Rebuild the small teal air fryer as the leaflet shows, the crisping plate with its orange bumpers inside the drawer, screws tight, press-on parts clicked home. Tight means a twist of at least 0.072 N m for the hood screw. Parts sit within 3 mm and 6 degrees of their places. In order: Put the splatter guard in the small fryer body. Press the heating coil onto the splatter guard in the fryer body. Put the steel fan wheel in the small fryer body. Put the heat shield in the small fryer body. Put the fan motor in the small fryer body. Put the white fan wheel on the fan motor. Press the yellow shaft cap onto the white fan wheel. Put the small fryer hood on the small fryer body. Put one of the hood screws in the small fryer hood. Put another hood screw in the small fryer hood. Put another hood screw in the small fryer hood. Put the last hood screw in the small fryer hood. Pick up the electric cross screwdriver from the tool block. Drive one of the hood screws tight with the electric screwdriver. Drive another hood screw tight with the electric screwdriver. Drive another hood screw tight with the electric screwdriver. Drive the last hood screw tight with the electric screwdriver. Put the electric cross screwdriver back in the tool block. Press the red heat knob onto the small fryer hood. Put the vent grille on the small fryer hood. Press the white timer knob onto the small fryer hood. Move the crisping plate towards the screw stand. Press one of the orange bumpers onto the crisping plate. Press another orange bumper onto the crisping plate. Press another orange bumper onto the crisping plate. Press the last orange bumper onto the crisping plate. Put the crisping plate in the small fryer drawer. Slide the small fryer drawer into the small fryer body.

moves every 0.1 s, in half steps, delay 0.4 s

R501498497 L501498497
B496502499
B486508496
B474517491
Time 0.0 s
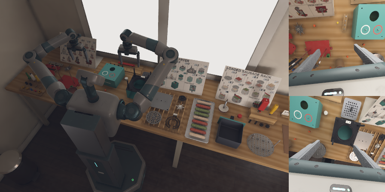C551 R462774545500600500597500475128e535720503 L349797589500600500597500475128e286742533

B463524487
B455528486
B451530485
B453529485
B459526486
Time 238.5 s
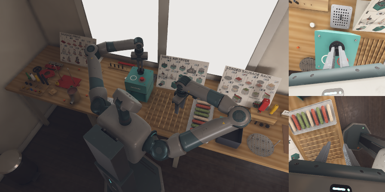C551 R548785443500600500434500425048e609717383 L481799555500600500600500492014e398736539

hold
hold
hold
L500500497500500500516
hold
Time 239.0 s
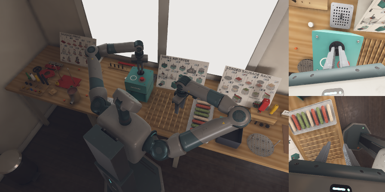C551 R548785443500600500434500425048e609717383 L481805555500600500600500492014e397740540

hold
hold
L499482499
L499458499
L497434511501504499500e506472494
L495424534500508500500e511470494
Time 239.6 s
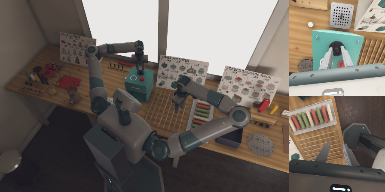C551 R548785443500600500434500425048e609717383 L482805555500600500600500492030e397740540

L487436565500514500526e514480497
L475464595500520500500e514498503
L460498611500524500500e506514506
L443528612501528501500e496528507
L429554598501528501500e479538505
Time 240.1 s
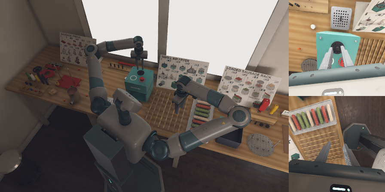C551 R548785443500600500434500425048e609717383 L481795558501600500599499490030e397736539

L417572581503528500500e466544504
L411584561503526500500
L409594543503524500500
L410602527503522500500
L415608516501518501500
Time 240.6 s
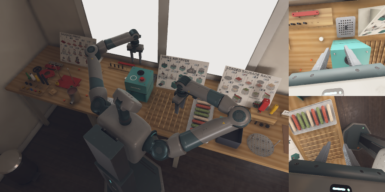C551 R548785443500600500434500425048e609717383 L471798580500600499596499472056e397739540

L425614509501516501500
L434620503501512501500e456548488
L448626500500510500500e467546491
L462628497501508499500e482542496
L476616496
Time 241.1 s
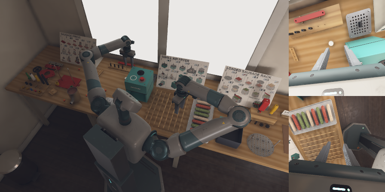C551 R548785443500600500434500425048e609717383 L455816588501600500591499457056e385750538

L487592496
L494560497
L499530499
L500510497
hold
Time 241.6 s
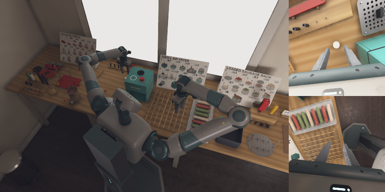C551 R548785443500600500434500425048e609717383 L444845589501600500587499451056e378759537

hold
hold
L500516497
L500536497500500503500
L500550497
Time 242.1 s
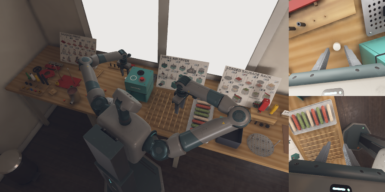C551 R548785443500600500434500425048e609717383 L443851589501600500587499451056e378762537

L501548499
L501532499
L500516497
hold
L500498497501500499460
L500496497500500500460
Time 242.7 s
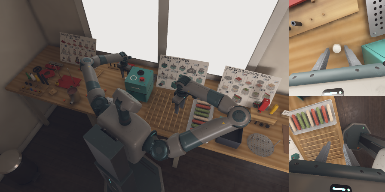C551 R548785443500600500434500425048e609717383 L443857589500600500587500451056e380765538

L500496497500500500460
L500496497500500500490
L501498499500500500490
L500498497500500500490
hold
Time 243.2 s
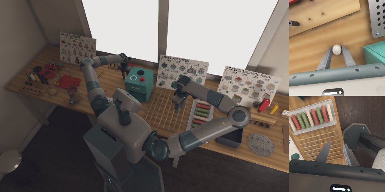C551 R548785443500600500434500425048e609717383 L443860589500600500587500451033e380766538

L500496497
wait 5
L500472497
L500444497
L500408497e493466496
L500384494e487460493
L497370486e486456492
L495366476e477458486
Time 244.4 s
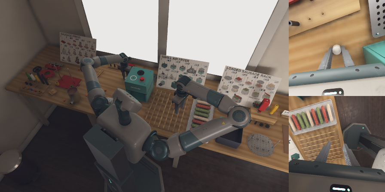C551 R548785443500600500434500425048e609717383 L443860589500600500587500451033e380766538

L491372461e476460485
L490374446500502500500
L487382430
L491390417499504501500
L498402404499504501500
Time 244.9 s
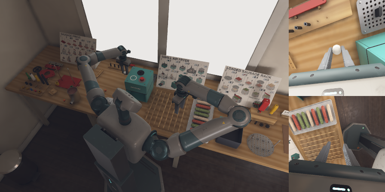C551 R548785443500600500434500425048e609717383 L443840588500600500587500451033e376758535

L508410397
L523420392497504500500
L539430390497506500500e508470500
L558444393e531462511
L578456398499506501500e550458520
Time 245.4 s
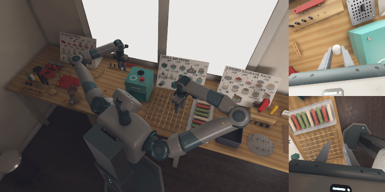C551 R548785443500600500434500425048e609717383 L441813574500600501586500449033e367752530

L596470409497506500500e571458530
L602482423497506500500e583460532
L588496443
L566506460
L538508478499502499500
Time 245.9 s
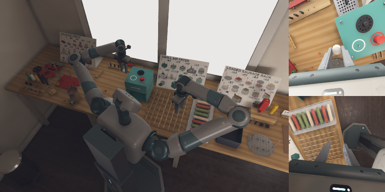C551 R548785443500600500434500425048e609717383 L450800552500600501585501447033e369746530

L517504488
hold
hold
hold
hold
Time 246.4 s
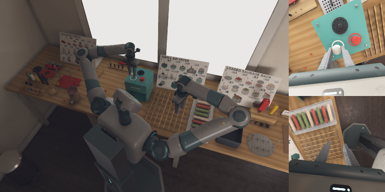C551 R548785443500600500434500425048e609717383 L466799541499600500583501444033e382741535

L500510497
L498520496
L498526496
L497522497
L499514499
hold
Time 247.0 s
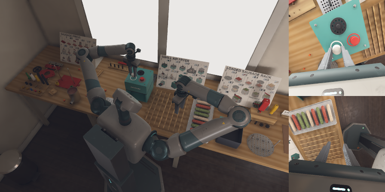C551 R548785443500600500434500425048e609717383 L467799541500600500583500444033e382741535

hold
hold
hold
L500500497
L500504497
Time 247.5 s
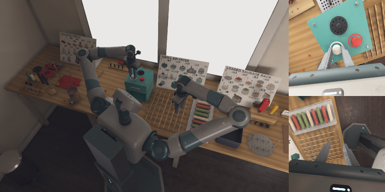C551 R548785443500600500434500425048e609717383 L466804541500600500583500444033e382743536

L500510497
L500512497
L500512497
L500516497
L500520497
L500522497
hold
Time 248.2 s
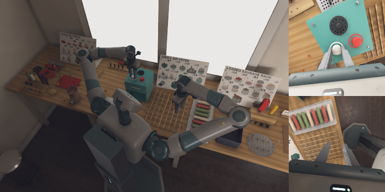C551 R548785443500600500434500425048e609717383 L466805541500600500583500444033e382743536

hold
L500510497
L500502497499500501515
L500500497
L500494497
hold
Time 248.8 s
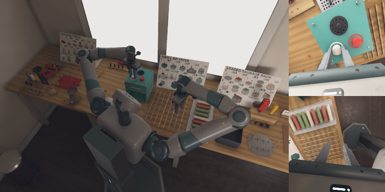C551 R548785443500600500434500425048e609717384 L466805541500600500583500444033e382744536

L498488496
L498468496
L501442499500504500500e506474497
L509420508500520500500e516464498
L515410519500538500486e525460499
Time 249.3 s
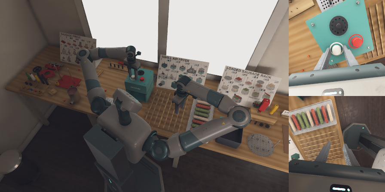C551 R548785443500600500434500425048e609717383 L466806541499600500583500444048e382744536

L523422533500562500500
L529440545500578500500
L532462550500588500500
L535476553501592499500
L534488552503594500500e547500515
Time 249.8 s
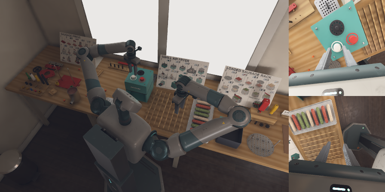C551 R548785443500600500434500425048e609717383 L467794542500600500577500436042e384739535

L534494552503594500500e547504515
L534500552503596500500e548502513
L535508553501594499500
L535514553501596499500
L535520553501594499500
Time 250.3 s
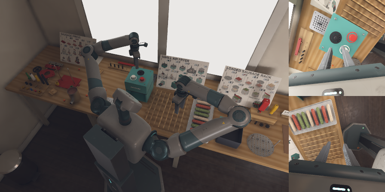C551 R548785443500600500434500425048e609717383 L475786554500600499520499402034e392737538

L534526554503594500500
L534532552503594500500e548520513
L534540552503596500500e551522513
L534550552501596499500e551526513
L535560553501594499500e550532512
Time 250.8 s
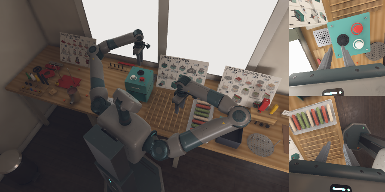C551 R548785443500600500434500425048e609717383 L482789566500600499453499412034e401739540

L534572554501594499500e550538512
L534590552503592500500e548544510
L532610550501590499500
L529632545501582499500
L525648540501572499500
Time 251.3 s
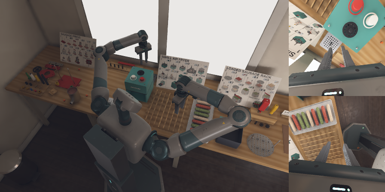C551 R548785443500600500434500425048e609717383 L489799577500600499408500461034e411744543

L519654529503554500500
L512650520503538500500e528576502
L506622508501522499500e517558500
L503588503
L500548500
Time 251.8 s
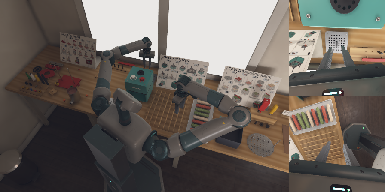C551 R548785443500600500434500425048e609717383 L496824587500600499402500520034e421756545

hold
hold
L500500497
hold
hold
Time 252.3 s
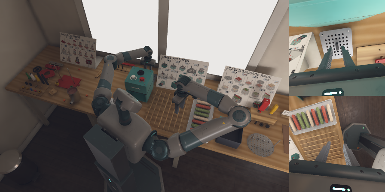C551 R548785443500600500434500425048e609717383 L497845589500600499405500532034e424767546

L499520499503500500500
L499542499
L499558499
L499558499
L501540499
L500520497
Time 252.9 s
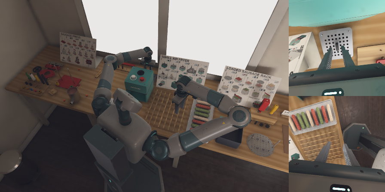C551 R548785443500600500434500425048e609717383 L497848589500600500405500532034e424768546

hold
L500498497500500500466
hold
hold
hold
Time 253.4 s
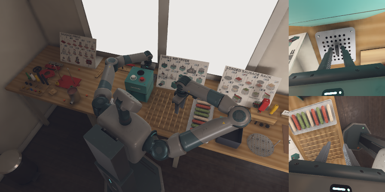C551 R548785443500600500434500425048e609717383 L497857589500600500405500532034e425774545

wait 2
L499470499
L499438499
L499398499e496450502
L498370496e497434500
L498356496e503430500
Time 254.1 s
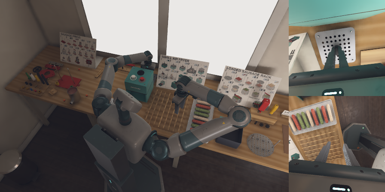C551 R548785443500600500434500425048e609717383 L497857589500600500405500532011e425774545

L500352497e510430498
L500352497e514434497
L500352497e517432494
L500354497e520432491
L497358497e521434490
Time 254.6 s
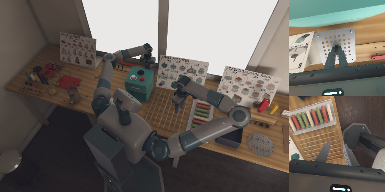C551 R548785443500600500434500425048e609717383 L497838589500600501405500532011e423764546

L486382495e508446491
L467410494
L433438492
L398458488
L371470487
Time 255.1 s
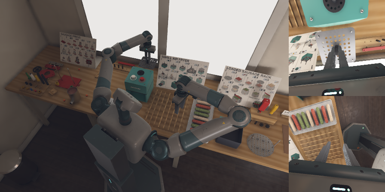C551 R548785443500600500434500425048e609717383 L497808590500600500405500532011e424749544

L360478485
L357486485e378506480
L355494483
L355504483
L355510483
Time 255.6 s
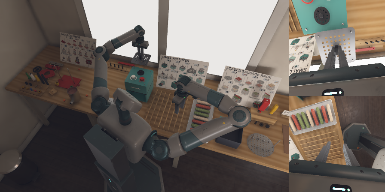C551 R548785443500600500434500425048e609717383 L480794588500600501405500532011e411744543

L358522483
L361532483
L368548484
L374562484
L384578486
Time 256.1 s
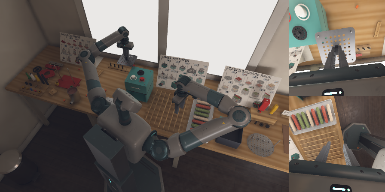C551 R548785443500600500434500425048e609717383 L449794585500600501405500532011e384747538

L396592487
L413608489
L429618490
L447628491
L463634492
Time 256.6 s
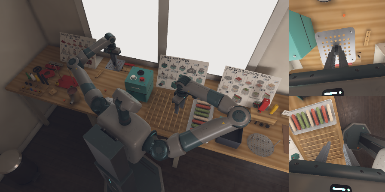C551 R548785443500600500434500425048e609717383 L423807583500600500405500532011e362756528

L476636493
L487630496e497516500
L496610496e504512507
L500580497e507508507
L500546497e506506506
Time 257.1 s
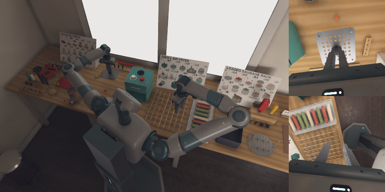C551 R548785443500600500434500425048e609717383 L410834582500600500405500532011e352764520

hold
hold
hold
hold
L500504497
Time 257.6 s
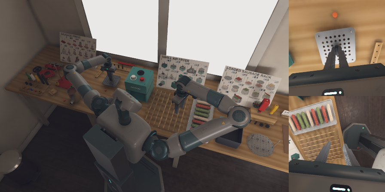C551 R548785443500600500434500425048e609717383 L409853582500600500405500532011e352767520

L500510497
L500516497
L500516497
L500510497
hold
hold
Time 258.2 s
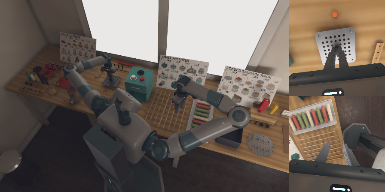C551 R548785443500600500434500425048e609717383 L409854582500600500405500532011e352767521

hold
L500498497500500500517
hold
hold
hold
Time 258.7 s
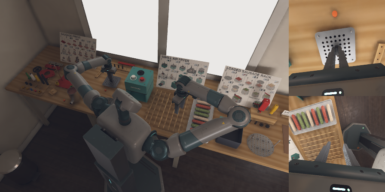C551 R548785443500600500434500425048e609717383 L409857582500600500405500532011e352768521

L500486497
L500462497
L501430499
L501400499
L501388499
L500396497
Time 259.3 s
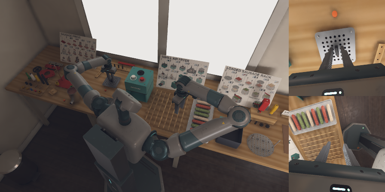C551 R548785443500600500434500425048e609717383 L409857582500600500405500532028e352768521

L500424497
L500456497
hold
hold
hold
